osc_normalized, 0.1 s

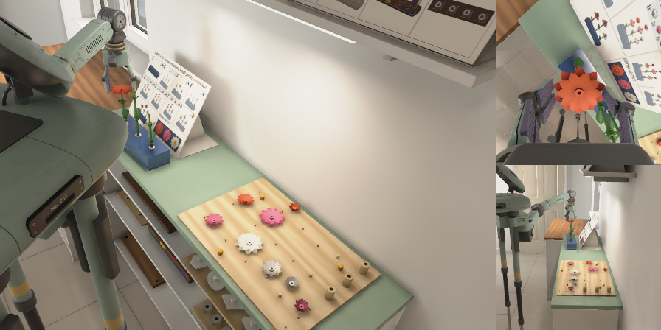R 801 229 214, 0 0 -100, 36 -93 0, 78. Base. Camera -362 -563 878, 78 19 -59, 29 -95 7

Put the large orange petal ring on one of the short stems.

[-0.002, 0.001, -0.015, 0.000, 0.000, 0.000, -0.25, 0.000, 0.000, 0.000]
